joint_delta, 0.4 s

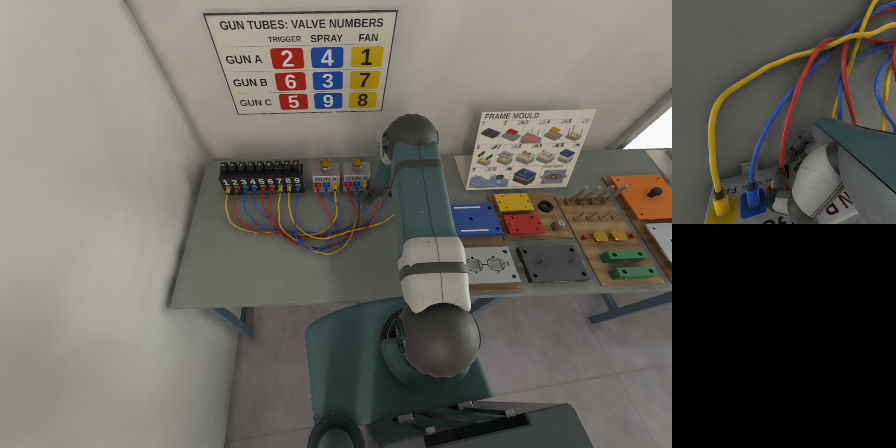R joints 8 72 88 -12 -130, 665 -123 45, 67 -56 -48, -4 62 -78, 8, tips 18 30 107, 18 63 108, 6 43 71. Torso joints 832. Base. Head -10 59. Camera 6 162 948, 51 -9 -86, -17 -98 0

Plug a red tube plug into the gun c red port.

R505498503501498496t499504499i500495500m500501506 B500500499
